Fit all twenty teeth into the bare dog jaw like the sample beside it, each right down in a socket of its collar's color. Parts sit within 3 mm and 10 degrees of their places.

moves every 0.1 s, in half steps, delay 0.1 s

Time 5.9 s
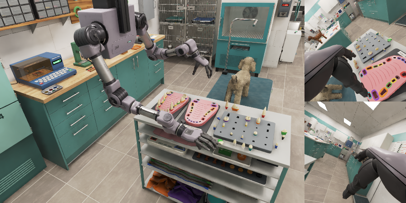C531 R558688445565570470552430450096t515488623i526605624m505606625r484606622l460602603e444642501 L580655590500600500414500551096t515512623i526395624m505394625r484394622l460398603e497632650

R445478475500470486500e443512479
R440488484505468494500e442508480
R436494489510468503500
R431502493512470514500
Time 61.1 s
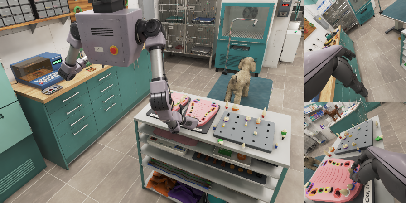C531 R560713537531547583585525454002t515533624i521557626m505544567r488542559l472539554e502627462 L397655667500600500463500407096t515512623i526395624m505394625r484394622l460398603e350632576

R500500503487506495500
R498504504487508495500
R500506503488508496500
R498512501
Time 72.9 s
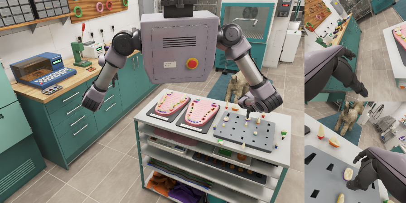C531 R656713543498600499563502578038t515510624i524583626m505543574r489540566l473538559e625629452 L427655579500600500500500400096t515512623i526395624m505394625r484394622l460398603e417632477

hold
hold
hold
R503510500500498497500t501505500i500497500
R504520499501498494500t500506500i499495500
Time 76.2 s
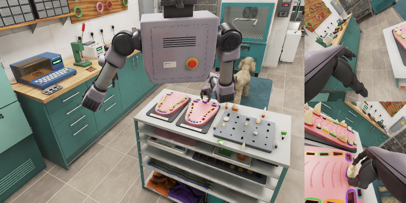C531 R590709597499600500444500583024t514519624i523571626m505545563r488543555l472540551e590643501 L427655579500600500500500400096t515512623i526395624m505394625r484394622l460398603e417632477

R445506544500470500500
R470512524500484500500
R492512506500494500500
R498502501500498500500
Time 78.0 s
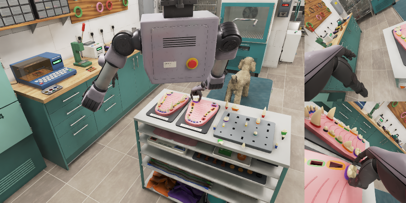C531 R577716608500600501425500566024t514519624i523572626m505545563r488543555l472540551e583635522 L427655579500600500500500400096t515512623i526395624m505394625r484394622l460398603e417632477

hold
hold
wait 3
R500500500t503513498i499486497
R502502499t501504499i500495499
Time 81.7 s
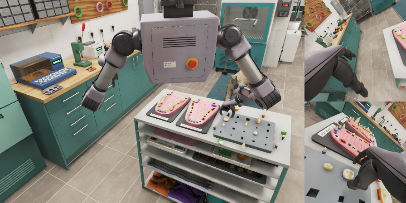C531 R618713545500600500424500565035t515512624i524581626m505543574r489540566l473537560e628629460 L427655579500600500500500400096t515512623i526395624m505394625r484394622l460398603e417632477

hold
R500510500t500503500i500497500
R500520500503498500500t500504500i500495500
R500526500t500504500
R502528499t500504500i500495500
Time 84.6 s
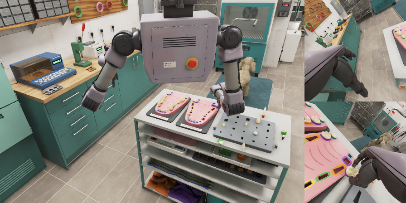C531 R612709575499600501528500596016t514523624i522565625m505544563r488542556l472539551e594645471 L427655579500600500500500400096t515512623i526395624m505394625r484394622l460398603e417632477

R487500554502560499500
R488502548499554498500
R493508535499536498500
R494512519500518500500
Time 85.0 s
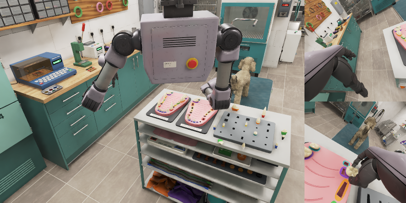C531 R609709587500600501565499576016t515523624i522565625m505544563r488543556l472540551e582647486 L427655579500600500500500400096t515512623i526395624m505394625r484394622l460398603e417632477

R498510504500508500500
R498504501
hold
hold
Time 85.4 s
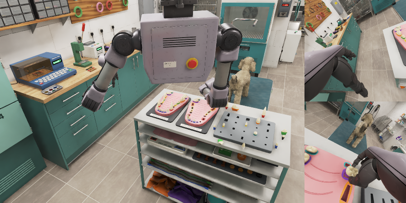C531 R609711588500600501569499573016t515523624i522565625m505544563r488543556l472540551e580646490 L427655579500600500500500400096t515512623i526395624m505394625r484394622l460398603e417632477

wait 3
R503504500497498500500
R504508499494498499500
R503514500
R500518500
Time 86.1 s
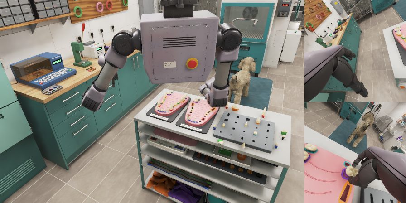C531 R610712588500600499568501573016t515523624i522565625m505544563r488543556l472540551e580646491 L427655579500600500500500400096t515512623i526395624m505394625r484394622l460398603e417632477

R500518500
R500514500
R500512500
R500510500
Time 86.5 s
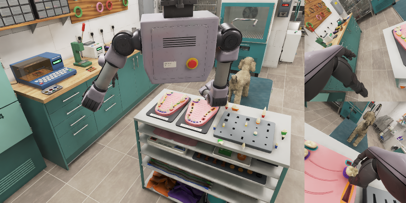C531 R610716588500600499568501573016t515523624i522565625m505544563r488543556l472540551e580646492 L427655579500600500500500400096t515512623i526395624m505394625r484394622l460398603e417632477

hold
hold
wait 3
R500502500t501509499i499492498
Rt500499500i500499500
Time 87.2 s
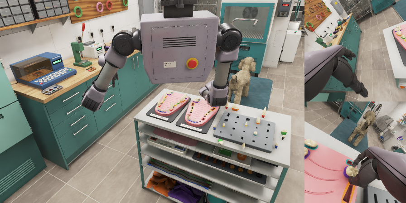C531 R610717588500600499568501573016t515523624i522565625m505544563r488543556l472540551e580646493 L427655579500600500500500400096t515512623i526395624m505394625r484394622l460398603e417632477

Ri500501500
hold
Rt501500500i500501500
Rt500499500i500501500
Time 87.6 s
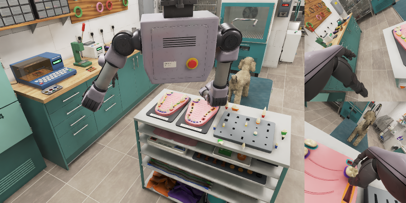C531 R610717588500600499568501573019t514521624i522567626m505544563r488543556l472540551e580646493 L427655579500600500500500400096t515512623i526395624m505394625r484394622l460398603e417632477

Rt500495500i500505500m500500501
Rt500493500i501509500m500499505r500498504l500499504
R500498500t501495500m500498507r500497506l501498505
R500494500t500499500m500499507r500497507l501498506
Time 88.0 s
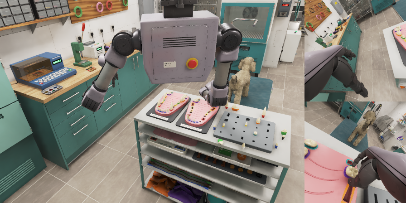C531 R610717588500600499568501573026t515517624i523572626m505544565r488542557l472540552e580646493 L427655579500600500500500400096t515512623i526395624m505394625r484394622l460398603e417632477

R500484500t500502500m500500506r500499506l500499504
R503472498l500500503
R518456497t500501500
R539446492500502500500r500500501
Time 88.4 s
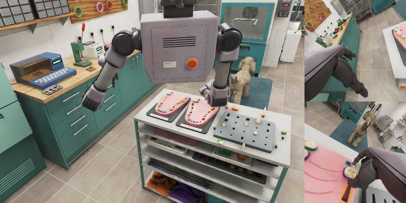C531 R610714588500600499568501573028t515516624i523576626m505543573r489540565l473538558e580646492 L427655579500600500500500400096t515512623i526395624m505394625r484394622l460398603e417632477

R571458486500504500500
R595480482500504500500
R608492480500506500500
R610498478500506500500
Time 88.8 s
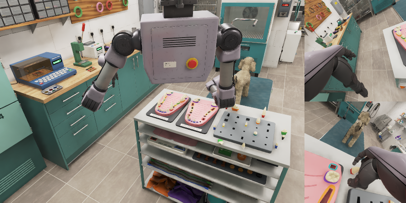C531 R624705585500600499570501572028t515517624i523576626m505543574r489540566l473538559e591646488 L427655579500600500500500400096t515512623i526395624m505394625r484394622l460398603e417632477

R597506480502504499500
R582514484502504499500
R549520490
R522522497
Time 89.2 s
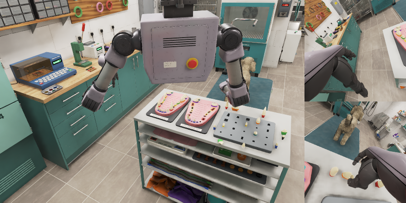C531 R645707581500600500572500569028t515517624i523576626m505543574r489540566l473538559e606642486 L427655579500600500500500400096t515512623i526395624m505394625r484394622l460398603e417632477

R504516499
hold
hold
hold
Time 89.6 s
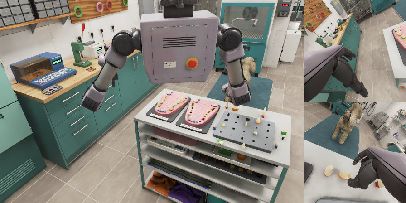C531 R648710580500600500573500569028t515517624i523576626m505543574r489540566l473538559e607641487 L427655579500600500500500400096t515512623i526395624m505394625r484394622l460398603e417632477

hold
R500516500500502500500t500503500i500496500
R500534500500504500500t500505500i499495500
R499546498i499495500
R500548500t500504500i499495500
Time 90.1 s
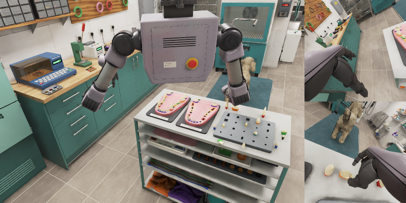C531 R648713580500600500574500568024t515519624i523573626m505543574r489540566l473538559e606642489 L427655579500600500500500400096t515512623i526395624m505394625r484394622l460398603e417632477

R500538500t500504500i499494500
R500522500t500504500i499494500
R500510500t500504500i499494500
Rt500504500i499494500
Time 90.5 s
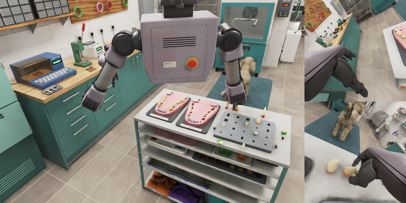C531 R648721580500600500574500568015t515524624i522566626m505543574r489540566l473538559e604642493 L427655579500600500500500400096t515512623i526395624m505394625r484394622l460398603e417632477

Rt500504500i499494500
Rt500501500i500498500
Rt501507498i500493497r500500499
R499498498t501513497i499487495m500500497r500500497l500500497
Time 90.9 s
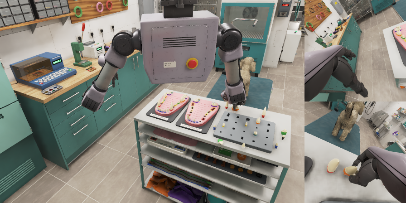C531 R648722580500600500574500568011t515526625i522562626m505543574r489540566l473538559e603642493 L427655579500600500500500400096t515512623i526395624m505394625r484394622l460398603e417632477

R499484498t502518495i499483493
R500466500m500500497r500500497
R503438500t503518495i498483493m500500497r500500497l500500498
R501416502m500500497l500500498
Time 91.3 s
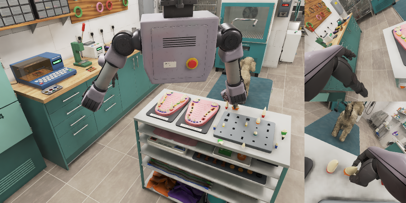C531 R648718580500600500574500568009t514528624i522560625m505543571r489540563l473538556e604642491 L427655579500600500500500400096t515512623i526395624m505394625r484394622l460398603e417632477

R494410502500496500500m500500497r500500497l500500498
R483416504500490500500
R460442509498474501500t505517495m500500497r500501497l500501498
R434468515498456501500
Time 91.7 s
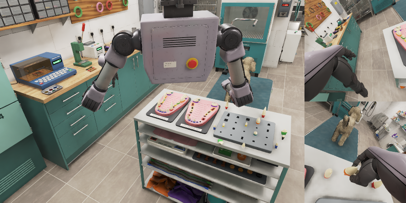C531 R646700581501600500571499570009t513528624i522560625m505543567r489540559l473538554e609641484 L427655579500600500500500400096t515512623i526395624m505394625r484394622l460398603e417632477

R415488519501444502500
R406496520501438502500m500501498r500501499l500501498
R403500522501434502500
R401500523501434502500
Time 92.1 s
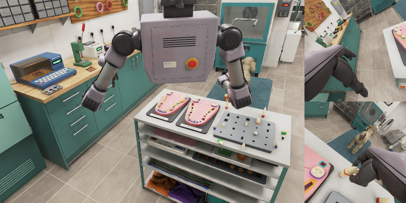C531 R629696584500600500540500592009t514528624i522560625m505544564r488541557l473539552e606642481 L427655579500600500500500400096t515512623i526395624m505394625r484394622l460398603e417632477

R404500524501436502500m500501499r500501499l500501499
R404500524500434500500
R406500523500436500500
R406500523500436503500
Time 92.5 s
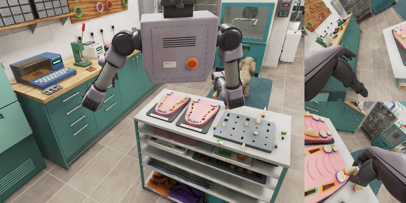C531 R608696589500600500491500600010t514528624i522560625m505545563r488542556l472540550e598644485 L427655579500600500500500400096t515512623i526395624m505394625r484394622l460398603e417632477

R403500522500436503500
R403500522500436503500
R405500521500436503500
R407502522501436502500
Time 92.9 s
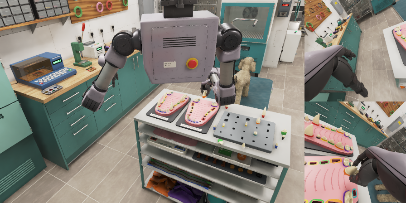C531 R588696593500600500447500584010t514528624i522560625m505545563r488543556l472540550e589645495 L427655579500600500500500400096t515512623i526395624m505394625r484394622l460398603e417632477

R419512521500446500500
R439528514498460501500
R466550507498478501500
R491566501500492500500
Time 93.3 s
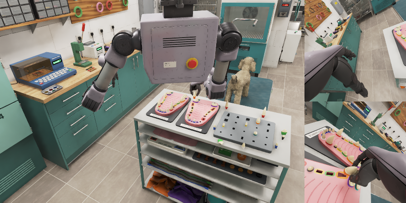C531 R570699597499600500418499557010t514528624i522560625m505545563r488543556l472540550e580642507 L427655579500600500500500400096t515512623i526395624m505394625r484394622l460398603e417632477

R500558500
R500538500
R501518502
hold
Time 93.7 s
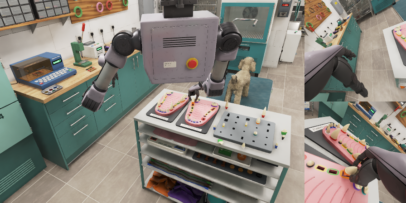C531 R569711598499600500416499553010t514528624i522560625m505545563r488543556l472540550e580640511 L427655579500600500500500400096t515512623i526395624m505394625r484394622l460398603e417632477

hold
hold
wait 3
R497504500500498500500
R497508500502496499500
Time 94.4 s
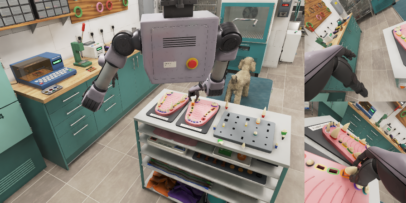C531 R569711598499600500416499554010t514528624i522560625m505545563r488543556l472540550e580640511 L427655579500600500500500400096t515512623i526395624m505394625r484394622l460398603e417632477

R498512501502496499500
R500516500
R500516500
R500516500
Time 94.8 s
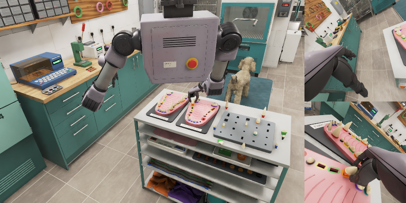C531 R569714598500600501414499552010t514528624i522560625m505545563r488543556l472540550e579640512 L427655579500600500500500400096t515512623i526395624m505394625r484394622l460398603e417632477

R500512500
R501508502
R500504500
R500502500
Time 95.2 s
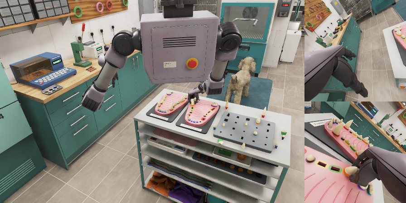C531 R569717598499600501414499552010t514528624i522560625m505545563r488543556l472540550e579639514 L427655579500600500500500400096t515512623i526395624m505394625r484394622l460398603e417632477

Rt505518495
hold
hold
Rt502509498i499491497
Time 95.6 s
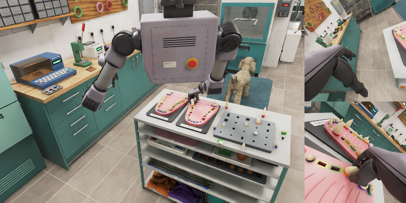C531 R569717598500600501414499552010t515528624i522560625m505545563r488543556l472540550e579639514 L427655579500600500500500400096t515512623i526395624m505394625r484394622l460398603e417632477

R500502500t499500500i500499500
Ri500501500
Rt500499500
R502502499i500501500
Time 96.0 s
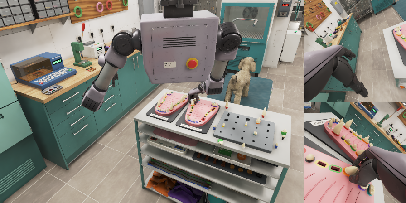C531 R569717598500600501414499552012t514526624i522562626m505545563r488543556l472540550e579639514 L427655579500600500500500400096t515512623i526395624m505394625r484394622l460398603e417632477

Rt500499500
Rt500495500i500505500m500500501
Rt501492500i501510500m500499505r500498505l500499504
R500500500t501492500i501511500m500498507r500499505l500499505
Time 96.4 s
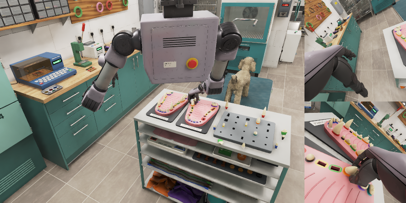C531 R569717598500600501414499552014t514525624i522564626m505545563r488543556l472540550e580639514 L427655579500600500500500400096t515512623i526395624m505394625r484394622l460398603e417632477

R500496500t501494500i501508499m500498508r500499505l500499504
R500484500t500498500i500503500m500500506r500499505l500499504
R499468498t500502500i500498500r500499505l500499504
R501450494500498500500t500504500m500501502l500499504
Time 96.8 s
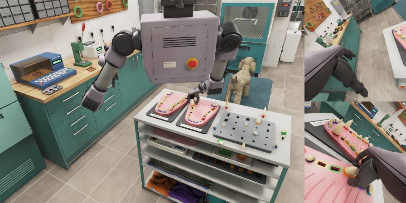C531 R569716598500600500414499552026t515517624i523574625m505543572r489541562l473539556e580640513 L427655579500600500500500400096t515512623i526395624m505394625r484394622l460398603e417632477

R507440485498494501500t500504500m500500501l500499502
R521456458498484501500i500499500
R532480428500474500500
R543494401500466500500
